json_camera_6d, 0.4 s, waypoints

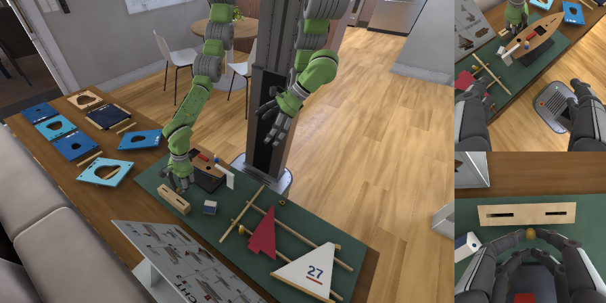R -176 138 832, -8 78 61, -78 -43 45, 13, tips 18 -13 146, 18 15 147, -18 6 145, -18 -5 145. L 137 -85 757, -55 62 56, -12 -72 68, 126, tips 18 74 147, 18 -74 147, -18 -74 147, -18 74 147. Base. Camera 1452, -1 -72 -70
{"right": {"position": [-0.176, 0.138, 0.832], "rotation": [-0.624, 0.442, -0.645, -0.778, -0.434, 0.454], "gripper": 0.013, "thumb": [0.018, -0.013, 0.146], "index": [0.018, 0.015, 0.147], "middle": [-0.018, 0.006, 0.145], "ring": [-0.018, -0.005, 0.145]}, "left": {"position": [0.137, -0.085, 0.757], "rotation": [-0.830, -0.308, -0.465, -0.117, -0.720, 0.685], "gripper": 0.126, "thumb": [0.018, 0.074, 0.147], "index": [0.018, -0.074, 0.147], "middle": [-0.018, -0.074, 0.147], "ring": [-0.018, 0.074, 0.147]}, "base": [0.000, 0.000, 0.000]}

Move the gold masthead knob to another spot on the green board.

{"right": {"position": [-0.175, 0.058, 0.771], "rotation": [-0.624, 0.443, -0.644, -0.778, -0.435, 0.454], "gripper": 0.000, "thumb": [0.018, 0.001, 0.140], "index": [0.018, -0.006, 0.138], "middle": [-0.018, -0.011, 0.137], "ring": [-0.018, 0.012, 0.136]}, "left": {"position": [0.137, -0.085, 0.757], "rotation": [-0.830, -0.308, -0.464, -0.117, -0.718, 0.686], "gripper": 0.126, "thumb": [0.018, 0.074, 0.147], "index": [0.018, -0.074, 0.147], "middle": [-0.018, -0.074, 0.147], "ring": [-0.018, 0.074, 0.147]}, "base": [0.000, 0.000, 0.000]}
